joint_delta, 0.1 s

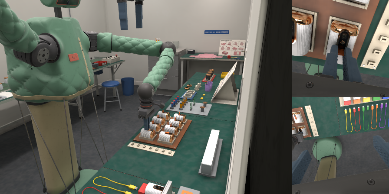R joints -19 132 31 105 129 -85 31, 676 -401 614, 0 0 -100, 0 -100 0, 110. L joints 83 23 -108 114 -105 74 -91, 588 -58 72, 0 0 -100, -8 -100 0, 11. Torso joints 738. Camera 958 -1064 624, -33 89 -33, 94 34 -3

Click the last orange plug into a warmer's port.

R503500500502500499501500 L502501501503501502502489
